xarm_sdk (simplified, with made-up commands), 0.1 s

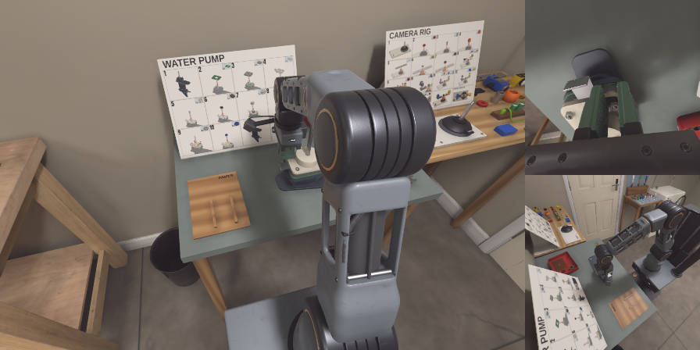R 505 -45 96, 1 0 -100, 100 -9 1, 15. Base. Head -14 49. Camera 16 147 590, 64 -16 -75, -25 -97 0
arm.set_servo_cartesian([505.1, -44.8, 96.2, 179.7, 0.0, 85.0])
arm.set_gripper_position(136)
base.move(0.0, 0.0, 0.0)
head.move(-14.3, 48.6)

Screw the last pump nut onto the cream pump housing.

arm.set_servo_cartesian([498.8, -45.8, 96.3, 179.7, 0.0, 112.1])
